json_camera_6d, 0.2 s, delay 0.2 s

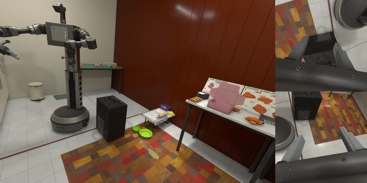R -1206 -345 1215, 75 56 35, 51 -17 -84, 80. L -762 -249 1413, -12 94 32, -24 -34 91, 59. Base. Camera 514, 12 -94 -31
{"right": {"position": [-1.206, -0.345, 1.215], "rotation": [0.415, -0.810, 0.415, 0.515, -0.167, -0.841], "gripper": 0.080}, "left": {"position": [-0.762, -0.249, 1.413], "rotation": [-0.963, -0.033, -0.269, -0.243, -0.336, 0.910], "gripper": 0.059}, "base": [0.000, 0.000, 0.000]}

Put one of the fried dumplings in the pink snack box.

{"right": {"position": [-1.206, -0.346, 1.215], "rotation": [0.416, -0.809, 0.415, 0.515, -0.167, -0.841], "gripper": 0.080}, "left": {"position": [-0.761, -0.250, 1.413], "rotation": [-0.962, -0.033, -0.269, -0.243, -0.336, 0.910], "gripper": 0.059}, "base": [0.106, 0.009, 0.179]}
